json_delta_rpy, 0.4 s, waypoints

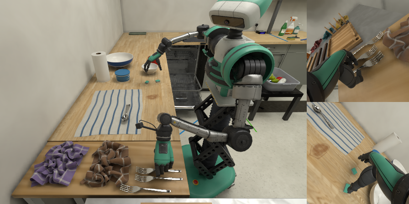R 422 -322 1041, -1 0 -100, 96 27 -1, 96, tips 15 -12 123, 21 106 124, 4 106 125, -13 107 122, -28 104 102. L 391 450 925, 5 0 -100, 1 -100 0, 7, tips 18 -31 106, 18 -63 108, 6 -44 74, -10 -40 66, -22 -39 59. Base. Camera 397 856 1557, 2 -82 -57, -100 -2 -1

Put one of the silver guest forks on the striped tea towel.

{"left": {"position": {"x": 1.1, "y": -1.4, "z": -8.0}, "rotation": {"roll": 0.3, "pitch": -0.4, "yaw": 0.0}, "grip": 0.08, "thumb": {"thumb_x": 0.0, "thumb_y": 0.1, "thumb_z": -0.1}, "index": {"index_x": 0.1, "index_y": 0.2, "index_z": -0.2}, "middle": {"middle_x": 0.0, "middle_y": -0.1, "middle_z": -0.1}, "ring": {"ring_x": 0.0, "ring_y": 0.1, "ring_z": -0.4}, "little": {"little_x": 0.4, "little_y": 0.8, "little_z": -0.6}}}
